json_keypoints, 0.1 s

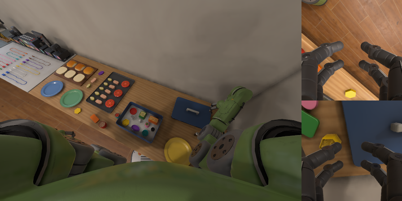R 408 -502 94, 0 1 -100, 49 87 1, 32, tips 19 -24 147, 18 24 146, -18 24 146, -18 -24 146. L 196 530 125, 0 0 -100, -39 92 0, 28, tips 19 22 146, 18 -22 146, -18 -22 146, -18 21 146. Base. Head 0 60. Camera 98 0 818, 49 0 -87, 0 -100 0
{"right": {"points": [407.8, -503.0, 214.2, 395.1, -524.8, 94.0, 420.5, -479.8, 94.3], "thumb": [18.5, -23.9, 146.5], "index": [18.4, 23.8, 146.4], "middle": [-18.4, 24.0, 146.5], "ring": [-18.4, -24.1, 146.2]}, "left": {"points": [195.8, 530.1, 245.0, 186.4, 552.4, 125.1, 204.8, 508.3, 125.0], "thumb": [18.6, 22.1, 146.1], "index": [18.4, -21.7, 146.4], "middle": [-18.4, -21.8, 146.3], "ring": [-18.4, 21.3, 145.9]}, "base": [0.0, 0.0, 0.000], "head": [0.001, 1.052]}

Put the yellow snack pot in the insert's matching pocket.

{"right": {"points": [394.7, -528.6, 210.5, 379.9, -554.4, 90.5, 409.2, -502.4, 90.5], "thumb": [18.5, -28.1, 146.5], "index": [18.4, 28.0, 146.3], "middle": [-18.4, 28.2, 146.4], "ring": [-18.4, -28.4, 146.2]}, "left": {"points": [195.9, 530.4, 244.8, 186.5, 552.8, 124.9, 205.0, 508.6, 124.8], "thumb": [18.6, 21.5, 146.1], "index": [18.4, -21.6, 146.3], "middle": [-18.4, -21.4, 146.3], "ring": [-18.4, 21.5, 145.7]}, "base": [0.1, 0.0, 0.000]}
